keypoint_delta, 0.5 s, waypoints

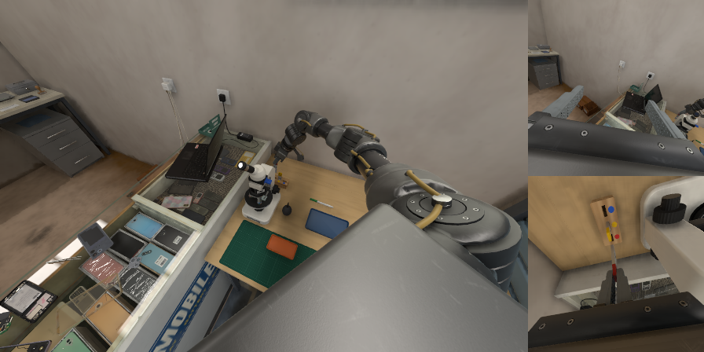R 62 634 675, -36 92 17, -42 0 -91, 5. L -597 197 70, -12 16 98, 99 1 12, 110. Base. Head -33 48. Camera 798, 0 74 67, 100 0 0

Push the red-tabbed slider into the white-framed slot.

R517473494487491509489491519 L500500500
